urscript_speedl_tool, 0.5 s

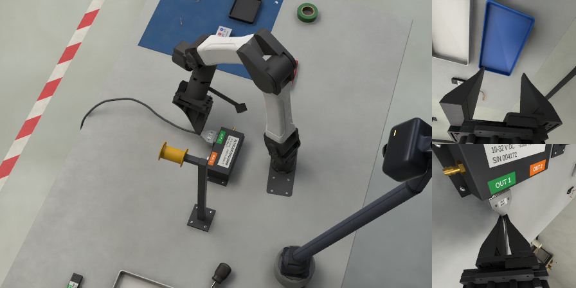R 6 1710 992, -30 79 -53, -24 -60 -76, 7. L -191 1630 377, -1 100 2, -24 1 -97, 75. Camera 1742, 3 87 49, 100 -3 0

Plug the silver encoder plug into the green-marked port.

speedl(in_tool([-0.007, -0.001, 0.002, -0.01, -0.02, 0.00]), a=5) # right
rq_move(131) # right
speedl(in_tool([0.000, 0.000, 0.000, 0.00, 0.00, 0.00]), a=5) # left
rq_move(0) # left
